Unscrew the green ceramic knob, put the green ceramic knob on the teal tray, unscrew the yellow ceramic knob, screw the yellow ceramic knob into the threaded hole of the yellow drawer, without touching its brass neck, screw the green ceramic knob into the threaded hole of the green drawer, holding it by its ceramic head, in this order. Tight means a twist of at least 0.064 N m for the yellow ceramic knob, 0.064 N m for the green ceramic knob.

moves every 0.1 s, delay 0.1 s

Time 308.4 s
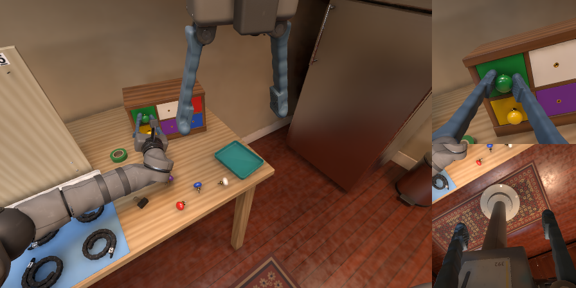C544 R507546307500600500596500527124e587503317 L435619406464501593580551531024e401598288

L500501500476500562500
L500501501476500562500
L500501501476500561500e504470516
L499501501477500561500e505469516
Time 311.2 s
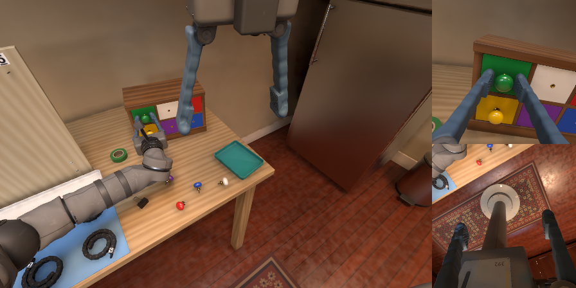C544 R507546307500600500596500527124e587503317 L435619406465502594591476535035e403606284

L500500500524500439500e512525484
L500500500524500439500e514525484
L500500500524500439500e516524484
L500500499524500439500e518524484
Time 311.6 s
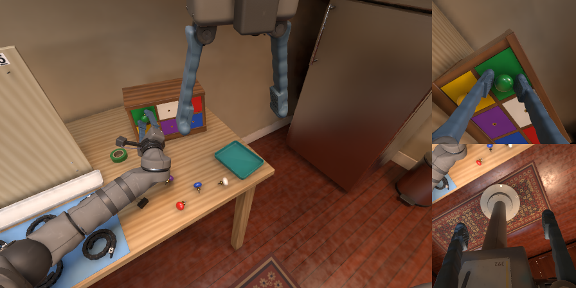C544 R507546307500600500596500527124e587503317 L435619406466501594545412517035e408615278

L500500499524500438500e520523485
L500500499524500438500e522522486
L500500500524500438500e524520486
L500500500523500439500e526519487
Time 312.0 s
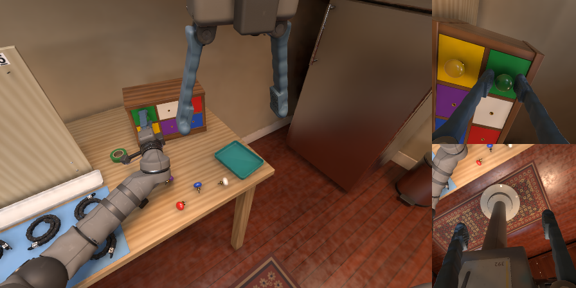C544 R507546307500600500596500527124e587503317 L435619406466500594478403492035e413621274

L500500500522500442500e526517488
L500500499515500460500e519511492
Le509505496
L499500500
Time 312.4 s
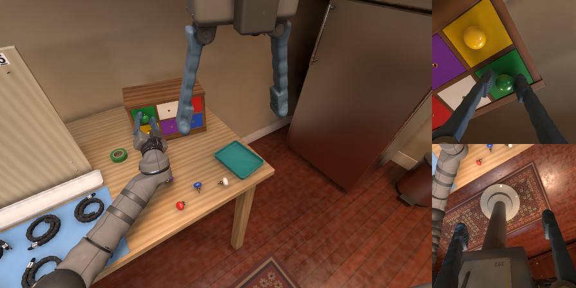C544 R507546307500600500596500527124e587503317 L435619406466500594426438473035e422627270

L500500500501500499484
hold
hold
hold
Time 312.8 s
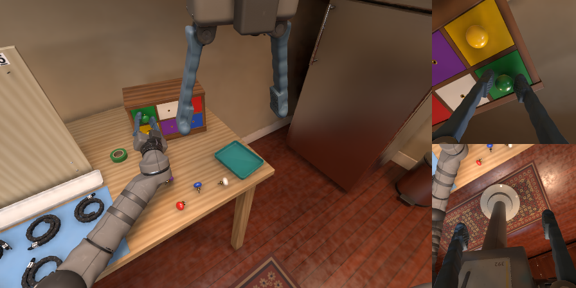C544 R507546307500600500596500527124e587503317 L435619406466499594425440472034e422627269

hold
hold
hold
L500500500500500501493
hold
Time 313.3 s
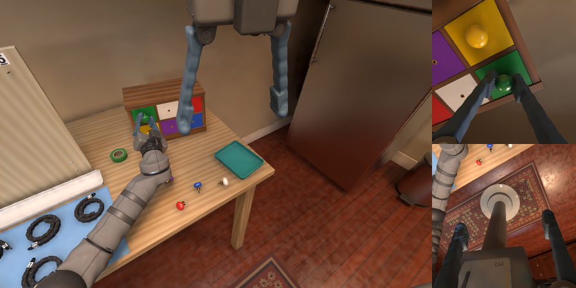C544 R507546307500600500596500527124e587503317 L435619406466499594425440472024e422627269

L500500500500500500504
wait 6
L500500501492500522500
L500500501484500543500
L500500501478500558500e474482514
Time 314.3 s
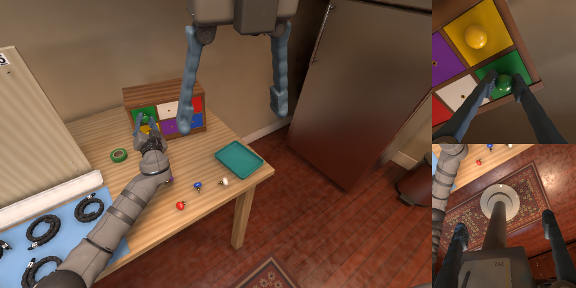C544 R507546307500600500596500527124e587503317 L435619406466499594435428476024e419626270

L500500501477500561500e473479515
L500500501477500562500e475478516
L500501501477500562500e478478515
L500501501477500562500e480477515
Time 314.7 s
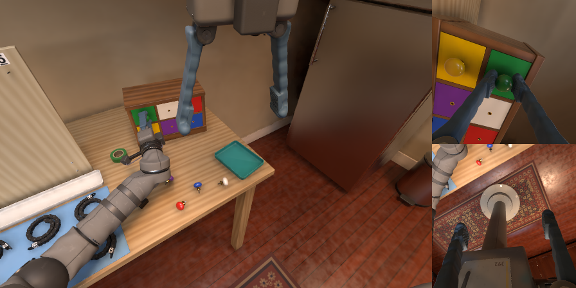C544 R507546307500600500596500527124e587503317 L435619406466500594503400501024e411619276

L500501501476500562500e482476516
L500501501476501562500e483475516
L500501501476501562500e485475516
L500501501476501562500e487474516
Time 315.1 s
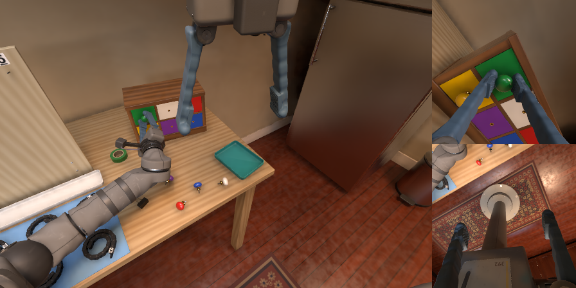C544 R507546307500600500596500526124e587503317 L435619406465501594571435527024e404610281

L500501501476500563500e490473516
L500501501476500563500e492473517
L500501501476501562500e493473516
L500501501476501562500e495472516
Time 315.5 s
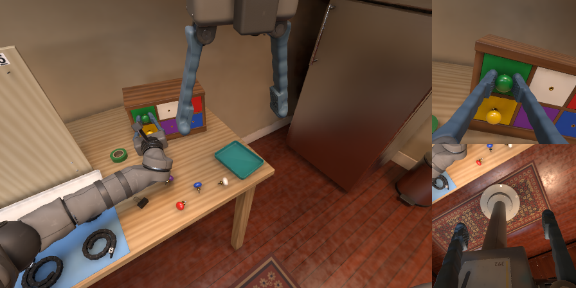C544 R507546307500600500596500527124e587503317 L435619406464501593593502536024e402603286

L500501501476501562500e497472516
L500501501477500562500e499471516
L500501501477500562500
L500501501476500562500
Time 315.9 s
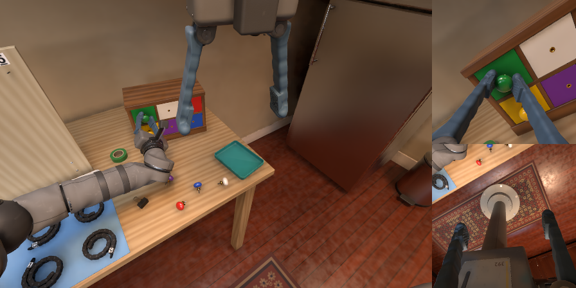C544 R507546307500600500596500527124e587503317 L435619406464500593554581521024e401591293

L499501501476500562500
L499501501476500562500
L499501501476500562500e507469516
L500501501476500562500e510468516
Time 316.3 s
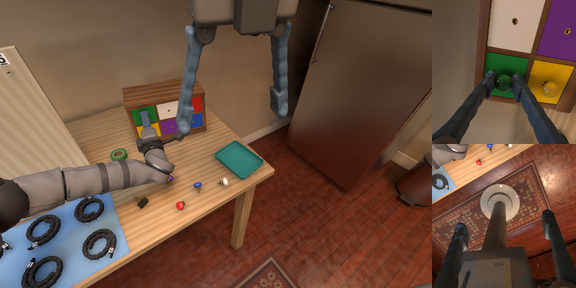C544 R507546307500600500596500526124e587503317 L435619406464499593481598493024e402581298

L500501501477500559500e511469515
L499500500484500542500
L499500500491500522510
L499500500497500508500
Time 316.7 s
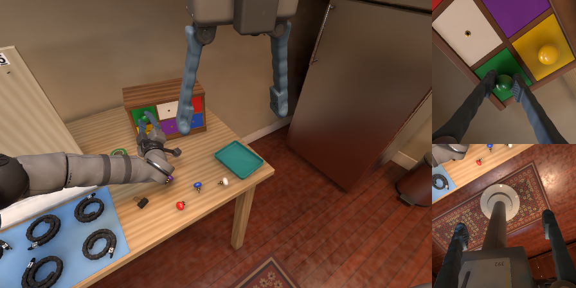C544 R507546307500600500596500527124e587503317 L435619406464499593427563473024e405572302

hold
L500500501
L501500501501500497500
L501500500508500478500
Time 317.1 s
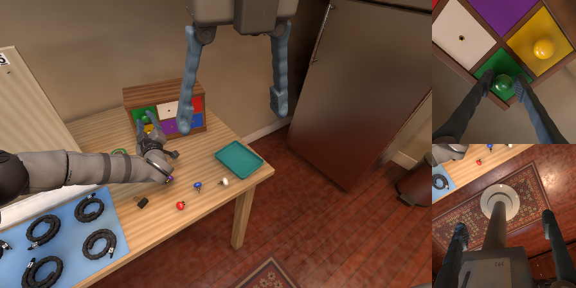C544 R507546307500600500596500527124e587503317 L434619406464499593425560472034e405572302

L500501499516500458500
L500501499521500444500
L499500500523500439500
L500499500524500439500e493527486
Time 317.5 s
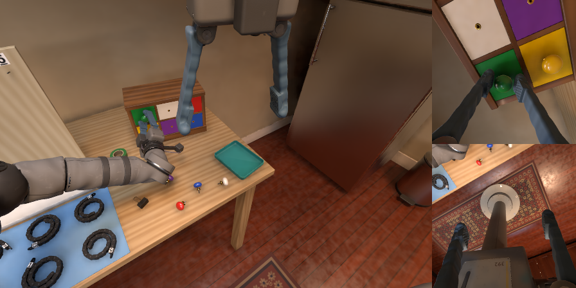C544 R507546307500600500596500527124e587503317 L435619406464500593466593487034e402581298

L499500500524500439500e495527486
L500500500524500439500e496527486
L500500500524500438500e497528484
L500500499524500438500e499528484
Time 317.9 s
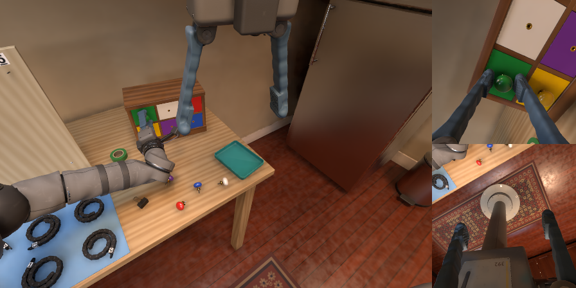C544 R507546307500600500596500527124e587503317 L435619407463501593542590515034e400591292

L500500499524500439500e501528484
L500500500524500439500e503528484
L500500500524500439500e505527484
L500500500524500439500e507527484
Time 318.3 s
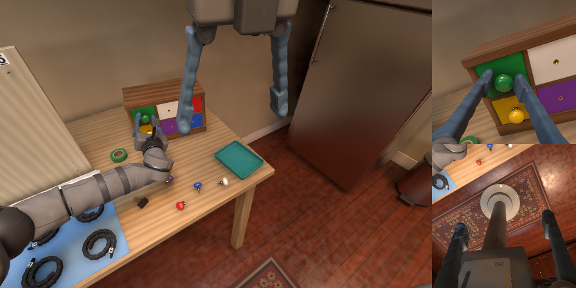C544 R507546307500600500596500527124e587503317 L435619406464502593587537533034e401599288

L500500499524500439500e508526484
L500500500524500439500e510526484
L500500500524500439500e512525484
L500501500524500438500e515525484
